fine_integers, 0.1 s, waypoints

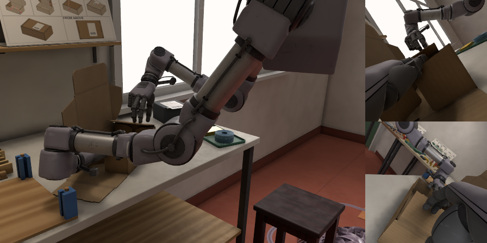R 488 -156 104, 0 26 -97, 0 97 26, 77, tips 15 3 125, 25 92 126, 5 96 125, -11 40 66, -27 38 60. L 515 75 10, -5 -59 -81, -9 81 -58, 29, tips 54 -104 75, 30 -143 97, 5 -154 102, -20 -145 97, -44 -123 85. Base. Camera 9 912 472, 28 -91 -31, -95 -30 3
48761,-15551,10354,-34,31127,4085,7653,1537,276,12504,2465,9249,12594,500,9609,12535,-1131,4011,6570,-2703,3757,5963,51494,7489,1029,1045,-29197,9427,2932,5373,-10420,7454,3030,-14326,9697,500,-15377,10198,-2010,-14462,9748,-4444,-12274,8457,0,0,0

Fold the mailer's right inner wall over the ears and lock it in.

48326,-15286,9037,-55,31235,3753,6739,1536,476,12404,2465,8949,12494,500,8508,12535,-1121,3994,6548,-2690,3759,5971,50417,7362,-551,1349,-28846,9245,3088,5789,-10235,7456,3031,-14327,9696,500,-15375,10202,-1982,-14369,9878,-4232,-11627,9215,7,21,10
